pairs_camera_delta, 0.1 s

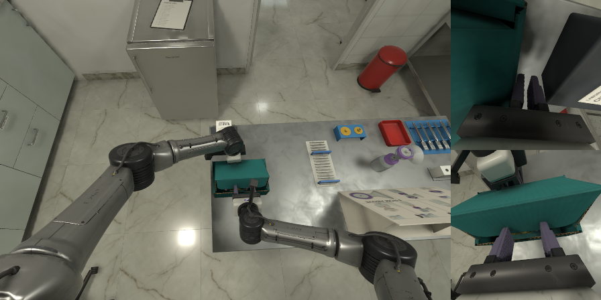R 70 152 757, -4 -44 90, 100 -6 2, 50. L 42 34 869, 14 40 91, -7 -91 41, 10. Base. Head 13 66. Camera 869, 0 -40 -91

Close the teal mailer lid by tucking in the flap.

R: position x=+0 y=+3 z=-6 rotation rx=-0.4 ry=-0.2 rz=-0.2 | L: position x=+0 y=+7 z=+12 rotation rx=+0.5 ry=+0.1 rz=-0.2 | base forward=+0 left=+0 turn_left=+0.0 | head pan=-0.1 tilt=+0.0
